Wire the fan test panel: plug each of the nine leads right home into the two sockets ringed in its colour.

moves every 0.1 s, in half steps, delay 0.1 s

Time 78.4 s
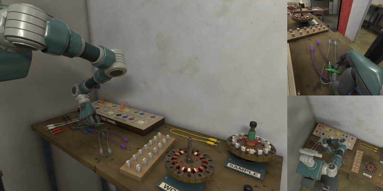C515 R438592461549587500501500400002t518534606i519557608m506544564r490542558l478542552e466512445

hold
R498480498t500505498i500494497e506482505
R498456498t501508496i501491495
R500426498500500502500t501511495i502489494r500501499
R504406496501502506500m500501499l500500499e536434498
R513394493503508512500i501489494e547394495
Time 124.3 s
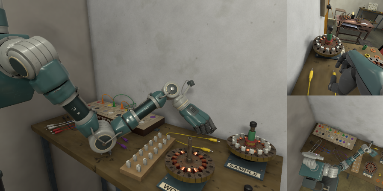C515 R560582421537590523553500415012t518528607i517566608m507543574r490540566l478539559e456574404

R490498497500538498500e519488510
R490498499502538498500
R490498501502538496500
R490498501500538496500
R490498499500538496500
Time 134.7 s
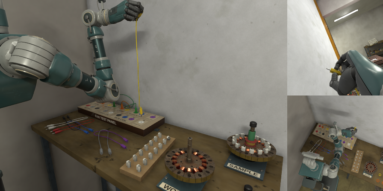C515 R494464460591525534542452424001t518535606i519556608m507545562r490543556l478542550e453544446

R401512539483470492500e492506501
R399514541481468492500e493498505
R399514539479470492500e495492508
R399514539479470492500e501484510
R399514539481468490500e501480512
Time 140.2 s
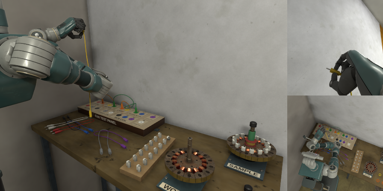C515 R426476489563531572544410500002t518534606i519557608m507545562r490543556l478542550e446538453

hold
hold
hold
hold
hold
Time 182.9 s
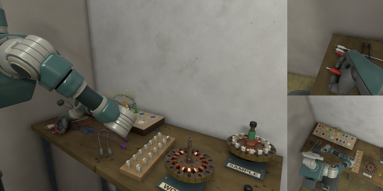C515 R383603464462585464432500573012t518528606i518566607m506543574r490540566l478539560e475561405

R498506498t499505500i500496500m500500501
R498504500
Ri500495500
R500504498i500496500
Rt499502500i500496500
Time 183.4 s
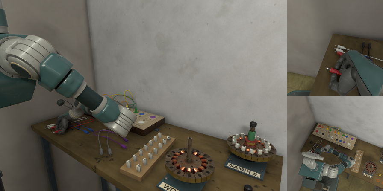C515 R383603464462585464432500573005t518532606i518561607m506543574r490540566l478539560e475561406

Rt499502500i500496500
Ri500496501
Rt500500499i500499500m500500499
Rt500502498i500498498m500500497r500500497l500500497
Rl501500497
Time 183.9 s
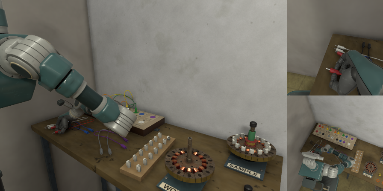C515 R383603464462585464432500573003t518533606i518558608m506543574r490540566l478539560e475561406

Rt500504499i501496499m500500497r500500497
R498496498m500500497r500500497l501501498
R498490498m500500497l500500498
R498484500t500502499i500497499m500500497r500500497l500500498
R498480500t500501500i500498499m500500497r500501498l500500498
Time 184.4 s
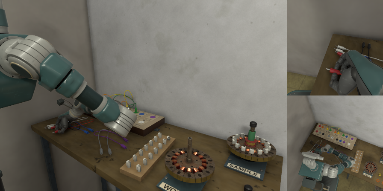C515 R383601464462585464432500573002t518534606i519558608m506544568r490540561l479540555e476561406

R498476500
R498476500m500501500
R498476500t500502499m500500501r499500501
R496478500
R496486500
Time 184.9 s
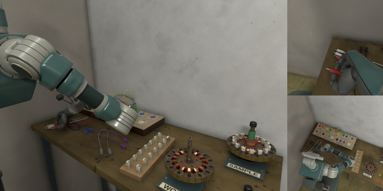C515 R383595464462585464432500573002t517534606i518558608m506544567r490541560l479540554e477559407

hold
hold
hold
R498480498t501504498i501496498r500501499
R498456500m500501498r500501498l500501499
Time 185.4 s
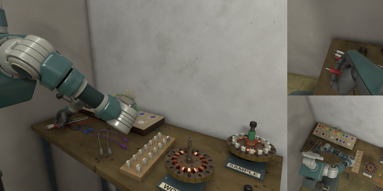C515 R383593464462585464432500573002t517534606i519558608m506544567r490541560l479540554e477558407

R500426502504500498500t501505498i501495498m500500497r500501497l500501498
R503406506508498497500m500500497
R510396515519496492500t500506498m500501498r500501498l500501498
R517396526527494489500t501507497i501494497m500501498r500501498
R521398531534494488500t501508496i501493496
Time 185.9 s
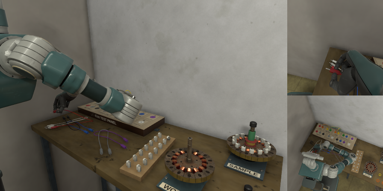C515 R386569468467591475430494571002t518534606i519557608m506545564r490543557l478542551e482549415

R523398531536496486500t500505498i500495498
R523396531538498486500
R523396531536502486500
R523398531536504484500
R521398531534506484500e515430532
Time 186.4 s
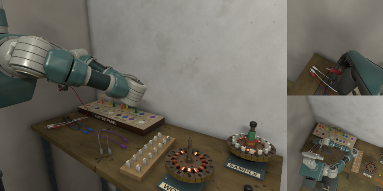C515 R393542477480598507428481567002t517535606i518558608m506545563r490543556l478542551e486534424

R519398530534510484500
R517398528534510482500
R513396524534510482500
R508394517534510484500
R503390510534508486500t501506497i501494497
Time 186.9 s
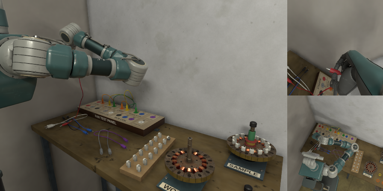C515 R399514485498592538430471565002t517535606i518557608m506545563r490543556l478542551e487514433

R501390506534506488500t501507496i501493496
R498390502533506490500t501505497i501495497
R496392500533506490500t501505498
R496404500529508491500t501506497i501494497
R498422498525508491500t501507497
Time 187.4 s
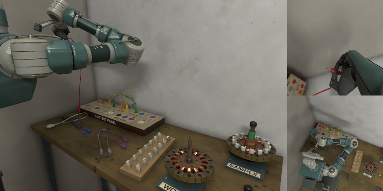C515 R399484487509577563430460559002t518534606i518557608m506545563r490543556l478542551e484495437

R505454492515508490500t501508496i502492496
R514482485505510489500i501493497
R518506482499514488500t500505498i500496498
R518518482495514487500i500496498
R518522482493512487500
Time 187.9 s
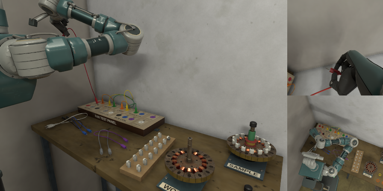C515 R404480483524572566433463564002t517534606i518557608m506545563r490543556l478542551e484487436

R518524482491512487500
R518524480491512487500
R518522480491512487500
R516518482491510489500
R512516485493508491500
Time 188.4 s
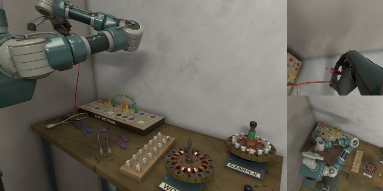C515 R411486478538573557436476573002t517534606i518557608m506545563r490543556l478542551e485484434

R505508492497506494500
hold
R496500500
hold
hold
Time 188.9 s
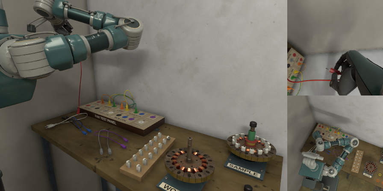C515 R412487478541573555438479575002t517534606i518557608m506545563r490543556l478542551e485483434

hold
hold
hold
hold
hold
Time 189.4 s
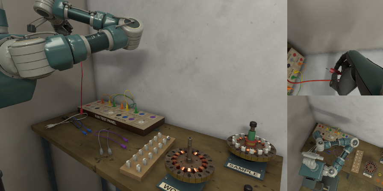C515 R412487477541573555438479575002t517534606i518557608m506545563r490543556l478542551e485483434

hold
hold
hold
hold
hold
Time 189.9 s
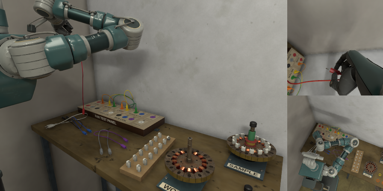C515 R412487478541573555438479575002t517534606i518557608m506545563r490543556l478542551e485483434

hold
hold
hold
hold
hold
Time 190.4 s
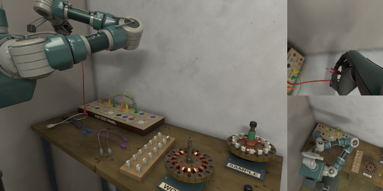C515 R412487478541573555438479575002t517534606i518557608m506545563r490543556l478542551e485483434

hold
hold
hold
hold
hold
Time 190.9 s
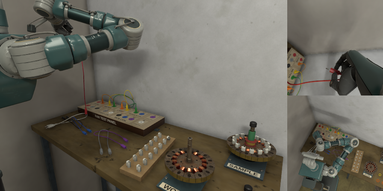C515 R412487478541573555438479575002t517534606i518557608m506545563r490543556l478542551e485483434

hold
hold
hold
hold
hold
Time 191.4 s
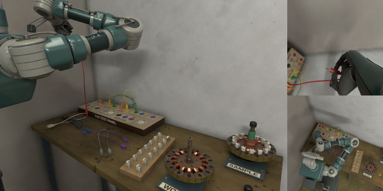C515 R412487478541573555438479575002t517534606i518557608m506545563r490543556l478542551e485483434

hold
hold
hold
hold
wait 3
R498512500496502498500
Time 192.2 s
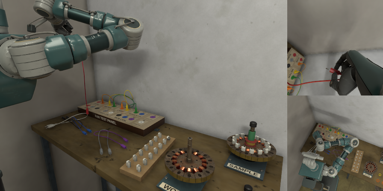C515 R412487478541573555438479575002t517534606i518557608m506545563r490543556l478542551e485483434

R502524502492504495500
R506538505489504491500e505494491
R507546507485506488500e506482487
R508550505483506488500i501495497e500492496
R505550507483506488500e495504508
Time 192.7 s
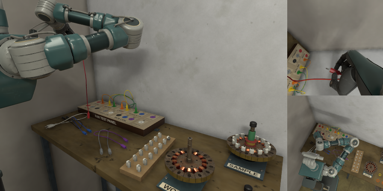C515 R414496478549574546440491579002t517534606i518557608m506545563r490543556l478542551e485481434

R504550515485508488500e492510513
R503546525489508491500e491498507
R497536544495508493500e489488509
R491526563502510496500e482496520
R488524573504510496500t501507497i501494497e479508528
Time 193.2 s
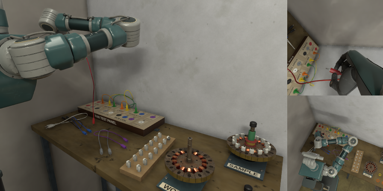C515 R416508486558574534446503584002t517534606i518557608m506545563r490543556l478542551e481480438

R488524575506508497500t501508496i501493496
R489526575506508497500t501509496i501492496
R489530575506508497500t501510495i502491495
R488538575506508497500t501511494i502490494
R488550573507508495500
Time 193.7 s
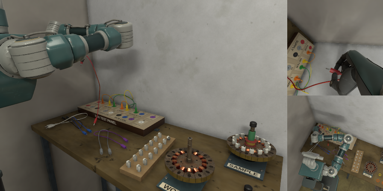C515 R414516507563571532453501588001t517535606i519557608m506545563r490543556l478542551e473485447

R488560571505506494500
R490564571505504494500i502490495
R492568572507502493500
R494570572507502491500
R496570572507500489500
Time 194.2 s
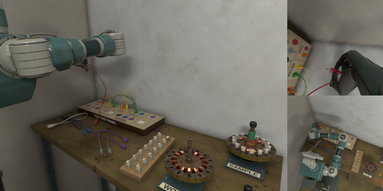C515 R413532526569566531458500591001t517535606i519557608m506545563r490543556l478542551e463495454

R498570574510496487500
R501572577510494485500
R503572577510494485500e460562516
R501572577512494485500e457590509
R502572575512494487500e453604503
